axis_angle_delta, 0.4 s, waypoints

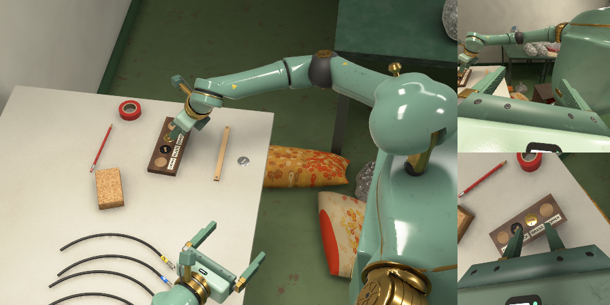R 672 -323 61, 46 -12 -88, -28 -96 -2, 44. L 391 126 286, -34 -94 -7, -94 35 -4, 110. Camera 156 936 1564, 19 -62 -76, -96 -28 -1

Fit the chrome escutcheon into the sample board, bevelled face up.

right position: -16.7 1.7 -1.3; rotation: -0.08 -0.04 1.00 6.7
left position: 0.0 0.0 0.0
